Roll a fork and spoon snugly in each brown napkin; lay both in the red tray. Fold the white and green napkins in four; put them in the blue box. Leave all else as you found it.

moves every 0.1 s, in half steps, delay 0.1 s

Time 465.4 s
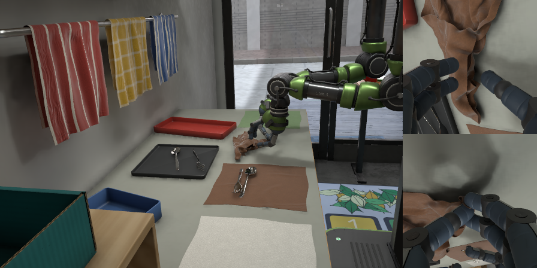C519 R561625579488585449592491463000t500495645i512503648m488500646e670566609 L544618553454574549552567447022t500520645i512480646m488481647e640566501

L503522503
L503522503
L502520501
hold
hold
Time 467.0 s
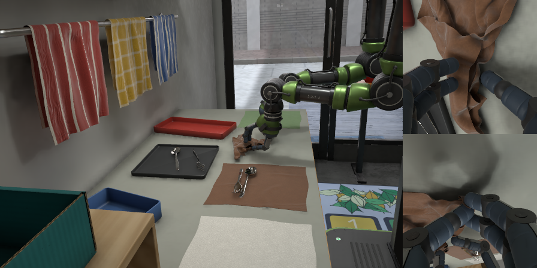C519 R561625579487585448592491463000t500495645i512503648m488500646e670566609 L540623558454574549552567447022t500520645i512480646m488481647e635566504

L484500518
L489500513
hold
hold
hold
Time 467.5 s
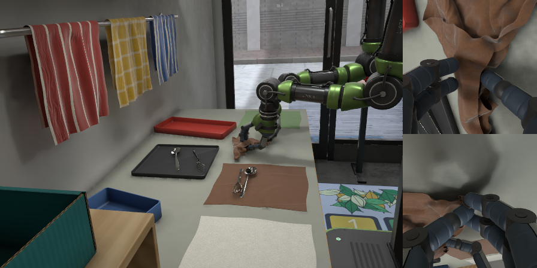C519 R561625579487585448592491463000t500495645i512503648m488500646e670566609 L537623560454574549552567447022t500520645i512480646m488481647e631565506

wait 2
Lm500501500
Lt500496500i500505500m500505500
hold
Lt500496500m500505500
Lt500496500i500505500m500505500
Lt500496500i500505500m500505500
Lt500496500m500505500
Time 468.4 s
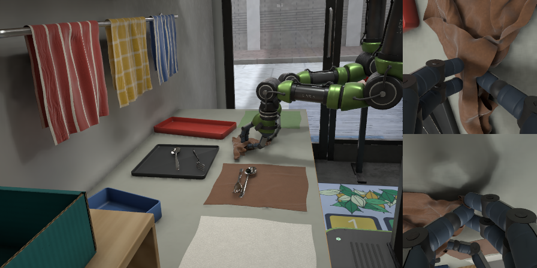C519 R561625579487585448592491463000t500495645i512503648m488500646e670566609 L537622560454574549552567447013t500516645i512485646m488486647e631565506

Lt500496500i500505500m500505500
Lt500496500i500505500m500505500
Lt500496500i500505500m500505500
Lt500496500i500505500m500505500
Lt500496500i500505500m500506500
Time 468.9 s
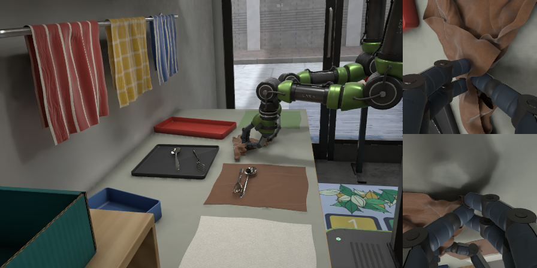C519 R561625579487585448592491463000t500495645i512503648m488500646e670566609 L537622560454574549552567447000t500510645i512493647m488494647e631565506

Lt500495500i500505500m500506500
Lt500495500i500505500
Lt500496500
Lt500491496i500507497m500509496
Lt500485492i500512494m500514493
Lt500480489i500516492m500517491
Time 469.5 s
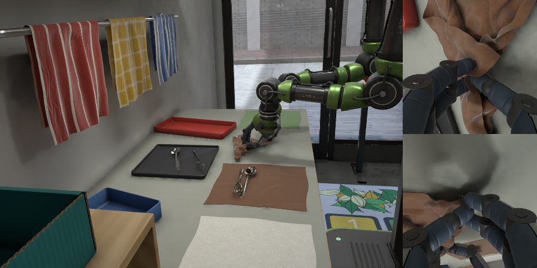C519 R561625579487585448592491463000t500495645i512503648m488500646e670566609 L537622560454574549552567447000t500508647i512496648m488496648e631565506

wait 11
L502498501
L502492501
L502486500
L501482498
L501482498
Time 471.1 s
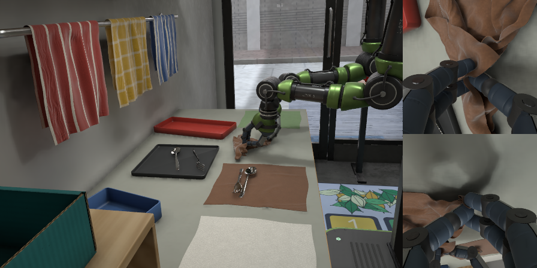C519 R561625579487585448592491463000t500495645i512503648m488500646e670566609 L537621560454574549552567447000t500507646i512497647m488497648e631565506

L500480498
L500484500
hold
hold
hold
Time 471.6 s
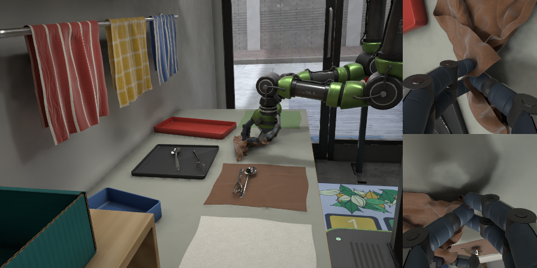C519 R561625579487585448592491463000t500495645i512503648m488500646e670566609 L537618560454574549552567447000t500507646i512497647m488497648e631565506

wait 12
R505498503 L498494499
R507496504 L495488497
R508496506 L493482496
R508496508 L493482497
R508494508 L493482497
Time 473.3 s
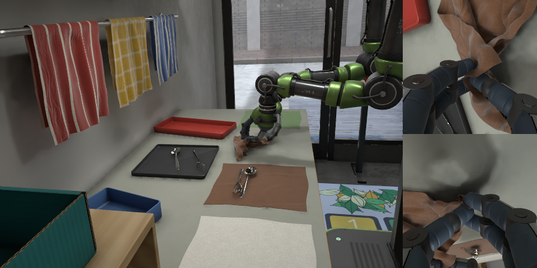C519 R561624579487585448592491463000t500495645i512503648m488500646e671566609 L536616559454574549552567447000t500507646i512497647m488497648e631565506

R510494508 L493482497
R510494508 L491480496
R510494508 L491480496
R510494506 L491480496
R510496506 L491482498
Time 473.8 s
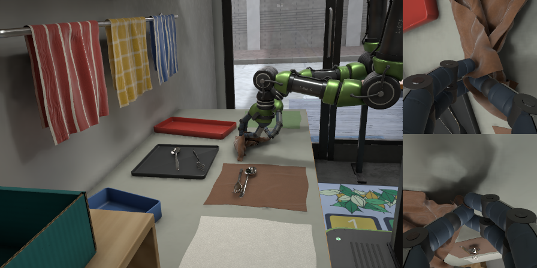C519 R563623580487585448592491463000t500495645i512503648m488500646e673565609 L534612558454574549552567447000t500507646i512497647m488497648e629565506

R510496508 L491482498
R508496508 L493482497
R508498506 L495486497
R505500505
hold
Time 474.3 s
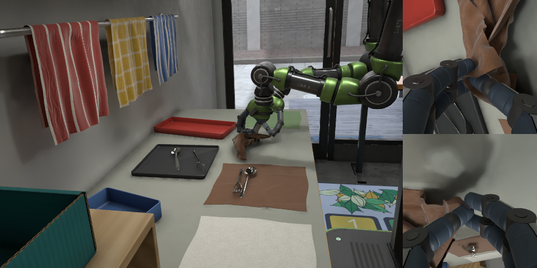C519 R564621581487584448592491463000t500495645i512503648m488500646e674565609 L532608557454574549552567447000t500507646i512497647m488497648e627565507

hold
hold
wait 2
R506502507 L498496499
R508500508 L495492495
R511500512 L494488493
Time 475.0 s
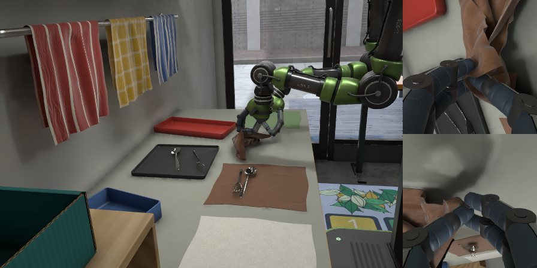C519 R564621581487584448592491463000t500495645i512503648m488500646e674565609 L532608557454574549552567447000t500507646i512497647m488497648e627565507

R513500513 L492488492
R515500513 L492486492
R515500513 L490486492
R509496510 L494488493t500482491
R509496510 L494488493
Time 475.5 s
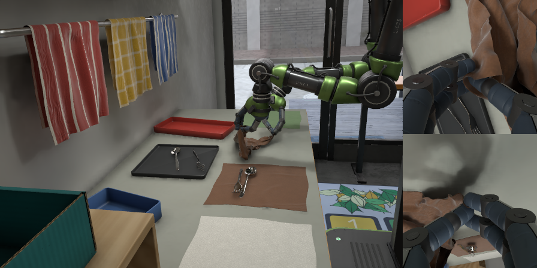C519 R566620583487584448592491463000t500496645i512503648m488500646e676565609 L530605555454574549552567447000t500507646i512497647m488497648e626565507

R511496510 L496488493
R511496512 L496488493
R511496512 L495488495
R509498510 L495488495
R506498509
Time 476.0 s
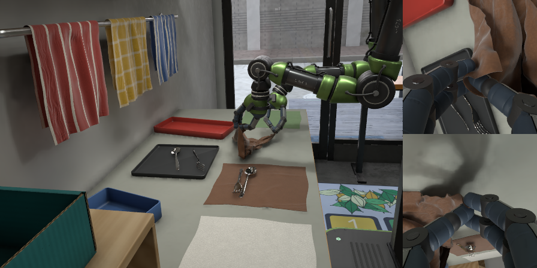C519 R568619584487585448592491463000t500496645i512503648m488500646e678565609 L529602553454574549552567447000t500507646i512497647m488497648e625565507

hold
L502500500
hold
hold
hold
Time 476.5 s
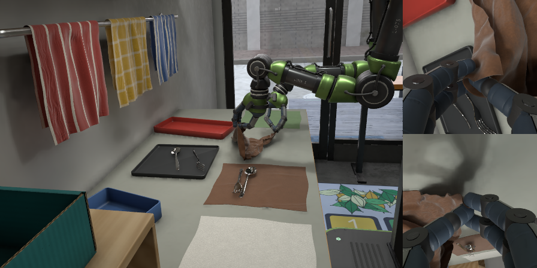C519 R568618585487585448592491463000t500496645i512503648m488500646e679565609 L528601553454574549552567447000t500507646i512497647m488497648e625565507

hold
hold
R503500505 L500498500
R506498507 L500496498
R509496510 L497494497
R511494510 L499494496
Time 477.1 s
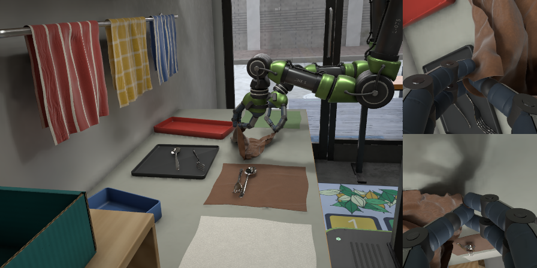C519 R568618585487585448592491463000t500496645i512503648m488500646e679565609 L528601552454574549552567447000t500507646i512497647m488497648e624565507

R511494510 L497494497
R511496510 L499494496
R509496510 L497492495
R509494510 L499492494
R509494510 L497492495
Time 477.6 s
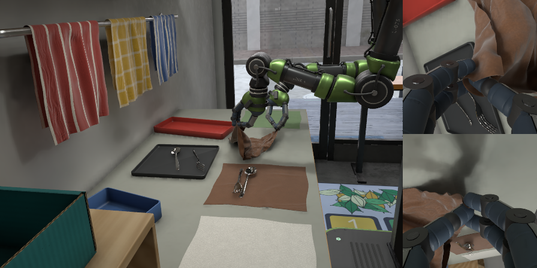C519 R570617587487585448592491463000t500496645i512503648m488500646e680565608 L527599551454574549552567447000t500507646i512497647m488497648e624564507

R509494512 L499494496
R509494512 L497494497
R509494510 L499494496
hold
L500498500
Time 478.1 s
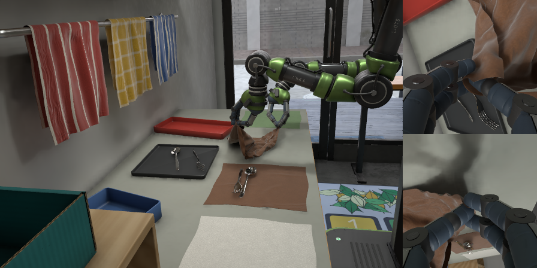C519 R571615588487585448592491463000t500496645i512503648m488500646e682564608 L526598549454574549552567447000t500507646i512497647m488497648e623564507

hold
hold
L502500501
hold
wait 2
R503504505
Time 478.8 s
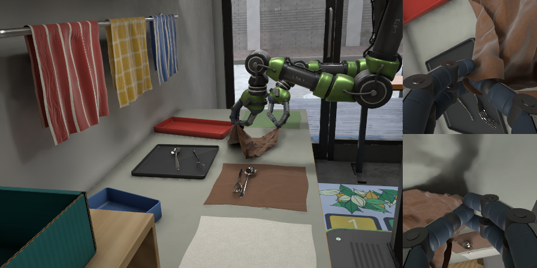C519 R572615588487585448592491463000t500496645i512503648m488500646e682564608 L526597549454574549552567447000t500507646i512497647m488498648e623564507

hold
hold
hold
hold
hold
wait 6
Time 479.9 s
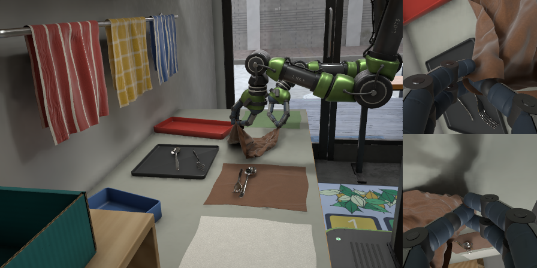C519 R572615589487585448592491463000t500496645i512503648m488500646e682564608 L526597549454574549552567447000t500507646i512497647m488498647e623564507

hold
hold
hold
hold
hold
hold
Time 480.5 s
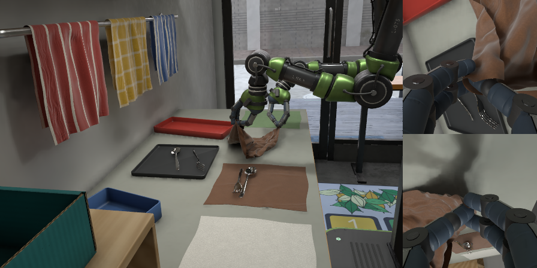C519 R572615589487585448592491463000t500496645i512503648m488500646e682564608 L526597549454574549552567447000t500507646i512497647m488498648e623564507

hold
hold
hold
hold
hold
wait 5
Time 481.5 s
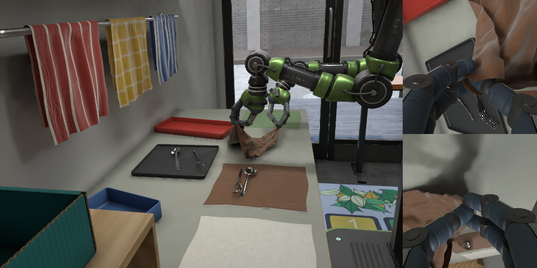C519 R572615589487585448592491463000t500496645i512503648m488500646e682564608 L526597549454574549552567447000t500507646i512497647m488498648e623564507

hold
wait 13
R508502506504498499500 L500504502
R512504509508496500500 L499508502
R517506510513494501500 L497512503
R517506510513492501500 L495514503
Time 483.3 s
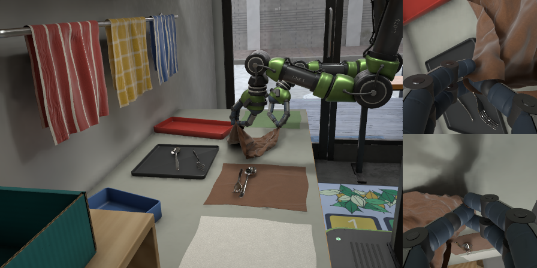C519 R572615589488585450593491463000t500496645i512503648m488500646e682564608 L526598549454574549552567447000t500507646i512497647m488498647e623564507

R517506510513492501500 L496514501
R517506512513492501500 L496514501
R519506512513492501500 L496514501
R519506512512492499500 L495512503
R519508512512492499500 L497512503
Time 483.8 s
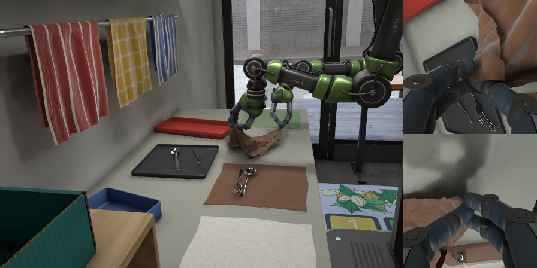C519 R576616591490590457595496468000t500496645i512503648m488500646e685564608 L524601549454574549552567447000t500507646i512497647m488498647e622564508

R519508512512494499500 L497514503
R519506510513494501500 L497514503
R517506510511494502500 L497512503
R512504507508494500500 L499508502
hold
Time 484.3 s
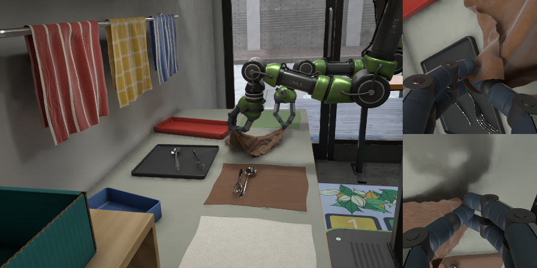C519 R579617592491593465596498472000t500496645i512502648m488500646e688563608 L523603550454574549552567447000t500507646i512497647m488498647e621564508

hold
R503502505
hold
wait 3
R508504506 L500506502
R512506507 L500510502
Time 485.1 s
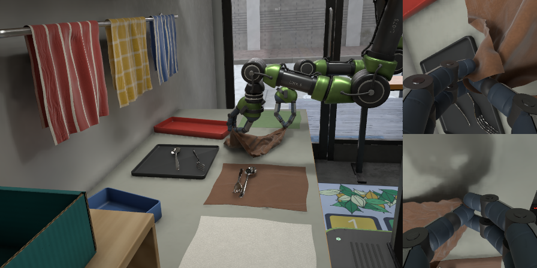C519 R580617593492594467596498473000t500496645i512502648m488500646e688563609 L523604550454574549552567447000t500507646i512497647m488498647e621564508

R515508511 L499512504
R515508511 L499512504
R517506512 L499512504
R517506512 L499514504
R517508512 L499514504
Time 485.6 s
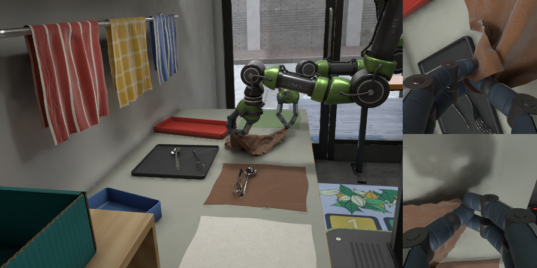C519 R583618594492594467596498473000t500496645i512502648m488500646e691562608 L522606550454574549552567447000t500507646i512497647m488498647e621564508

R517508512 L501514504
R517508512 L501512504
R517506512 L499512506
R517506512 L499514506
R515506511 L499512504
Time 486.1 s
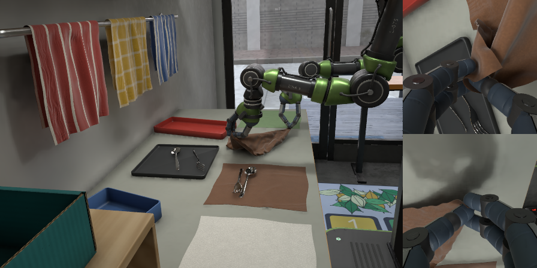C519 R586619596492594467596499473000t500496645i512502648m488500646e694561607 L522609551454574549552567447000t500507646i512497647m488498647e621564508

R512506509
L500504502
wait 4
L502502501
R506504507 L503504503
R508504508 L501508504
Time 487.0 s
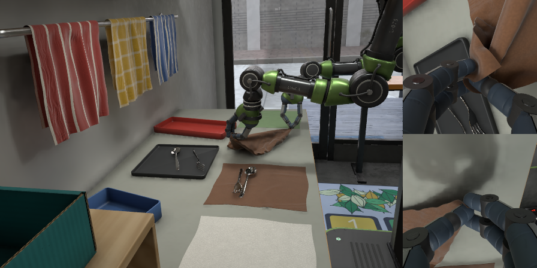C519 R587620597492594467596499473000t500496645i512502648m488500646e695561606 L521610551454574549552567447000t500507646i512497647m488498647e620564508

R510504508 L501510504
R512504509 L501510504
R512504509 L501510504
R512506509 L501510504
R512506509 L499510504
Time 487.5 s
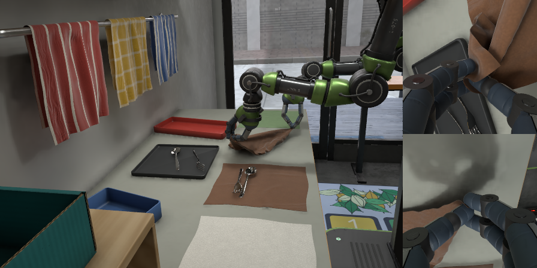C519 R589620597492594467596499473000t500496645i512502648m488500646e697560606 L521612551454574549552567447000t500507646i512497647m488498647e620564508

R512506509 L499510504
R512504509 L499510504
R512504509 L500510502
R512504509 L500510502
R512504509 L500510502
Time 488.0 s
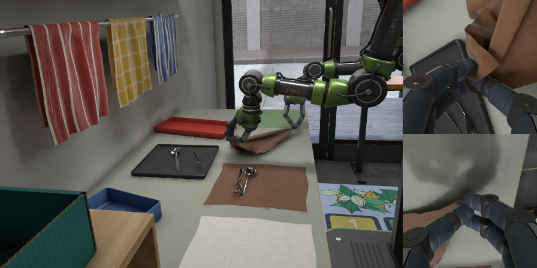C519 R591621598492594467596499473000t500496645i512502648m488500646e698560605 L521614552454574549552567447000t500507646i512497647m488498647e620564509

R510504508
hold
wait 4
R506504507 L500502502
L500504502
R508504508 L500506502
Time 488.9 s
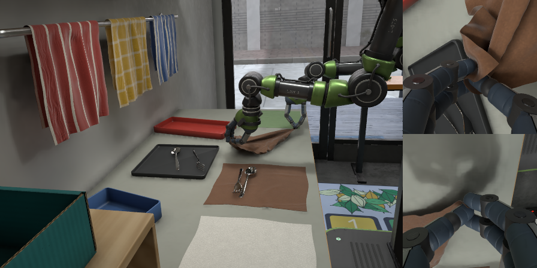C519 R592621599492594467596499473000t500496645i512502648m488500646e699559604 L521615552454574549552567447000t500507646i512497647m488498647e620564509

R508504508 L500506502
R508506508 L500506502
R508506508 L500506502
hold
R508504508 L500506502
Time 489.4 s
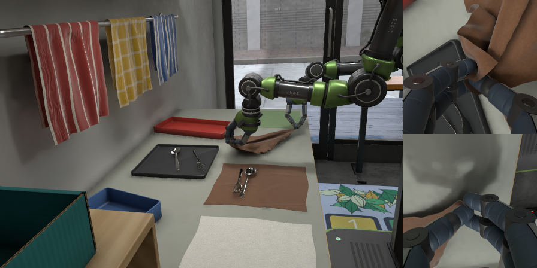C519 R593622599492594467596499473000t500495645i512502648m488500646e700559604 L521616552454574549552567447000t500507646i512497647m488498647e619564509

R508504508
R508504508 L500506502
R508504508 L500506502
R508504506 L500506502
R506504507
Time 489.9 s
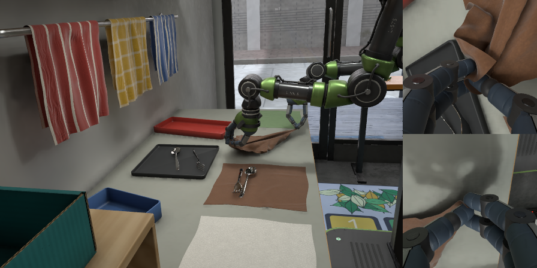C519 R594622600492594467596499473000t500495645i512502648m488500646e701559603 L520617552454574549552567447000t500507646i512497647m488498647e619563509

hold
hold
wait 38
R505510505508500498500 L502508501
R505516505516500496500 L502516500
R507520504521500495500 L500522500
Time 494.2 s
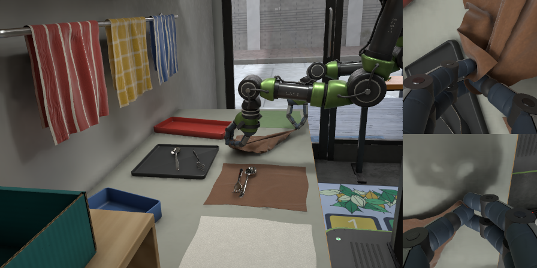C519 R594623600492594467596499473000t500495645i512502648m488500646e701559603 L520618552454574549552567447000t500507646i512497647m488498647e619563509

R505518505521500495500t500516492m500489494 L500522500i500514493m500514493
R505514505516500496500t500506496i500495496m500498497 Lt500492495i500504496m500505496
Rt500488499i500513499m500517500 Lt500510499i500487499m500487499
R504504507t500478500i500526499m500528500 Lt500519500i500476500m500474499
Rt500477501i500526500 Lt500521501i500478500m500474500
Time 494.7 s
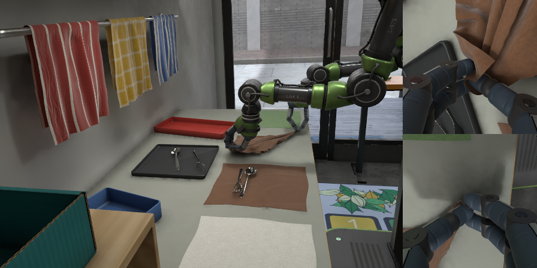C519 R595626600495598479596499473000t500494644i512504647m488502646e701559608 L520621552454574549552567447000t500507645i512495646m488496646e619563509

Rt500480501i500521500m500519501 Lt500521500i500480500m500480500
Rt500490500i500510500 Lt500511500i500490500m500491500
Ri500503500 Lt500505500
Rt500499500m500502500
hold
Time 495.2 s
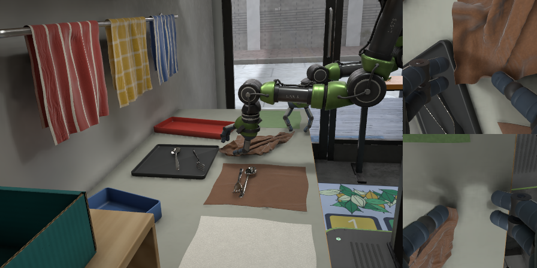C519 R595626601495598480596499473044t500469645i512530647m488529647e701559608 L520621552454574549552567447044t500532645i512470647m488470646e619563509

hold
L500500502
hold
L500498502
R501500506 L500496502
R501486506 L494486499
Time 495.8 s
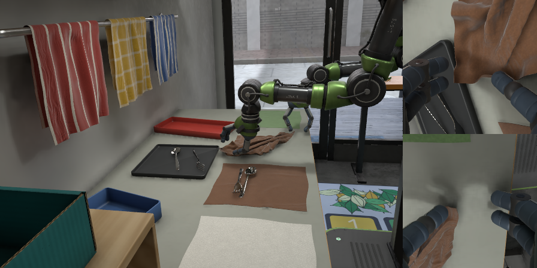C519 R595626601495598480596499473044t500468645i512530647m488530647e701559608 L520621552454574549552567447044t500531646i512470647m488470647e619563509

R502472508500502500500 L485476495
R502460510500504500500 L476468493
R503456512 L473464492
R503456512500504498500 L471462492
R500458510500504498500 L473464492498502500500
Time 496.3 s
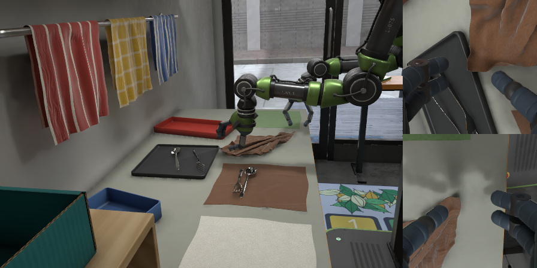C519 R595619601495598480596499471044t500468645i512530647m488530647e702558608 L516615551454574549552567447044t500531646i512470647m488470647e616563509

R486466510500504498500 L486472493490512500500
R473476508501504498500 L501480494482522502500
R461484507503504497500 L513486493476532504500
R458490506504504499500 L517490494474536504500
R456490506504504499500 L519490493474538504500
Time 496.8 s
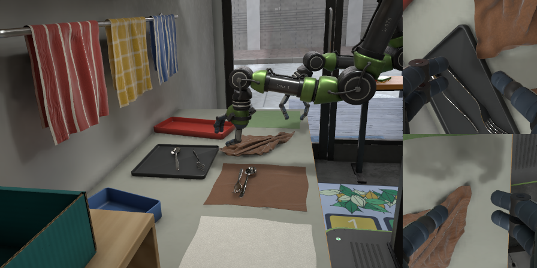C519 R590612602496598481595498468044t500468645i512530647m488530647e698560608 L514610549459578547543562434044t500531646i512470647m488470647e612562510

R456490506504504499500 L519490493472538504500
R456490506504504499500 L519490493472536504500
R456490506504504499500 L519490493472536504500
R456490506503504497500 L519490493472536503500
R456490506503504497500 L519492493472538503500
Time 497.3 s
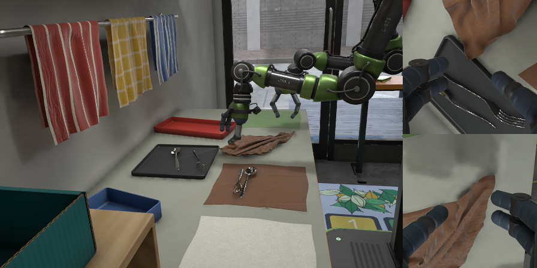C519 R581610603496599484594498465044t500468645i512530647m488530647e688563609 L518608547468585541521549415044t500531646i512470647m488470647e613562511

R456490506503504497500 L519490493472538503500
R456490506506504499500 L519492493474538504500
R458490504506504499500 L519490495474536504500
R458490506504504499500 L519492493474536504500
R456490506504506499500 L517490494472536504500
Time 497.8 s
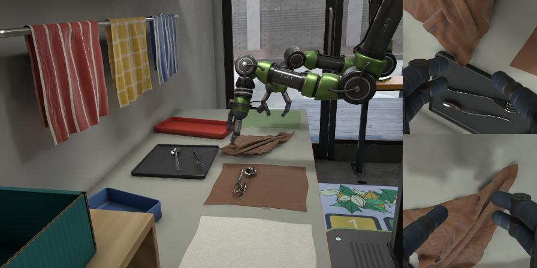C519 R571608604497599488593498463044t500468645i512530647m488530647e677565609 L522606545476592531495531405044t500531646i512470647m488470647e615562512

R456490506504506499500 L519492495474538504500
R460496503504506499500 L524496496478540503500
R462504503504506499500 L527502500486542501500
R464508502504506499500 L531506501490544500500
R466510502504506499500 L531506501492544500500
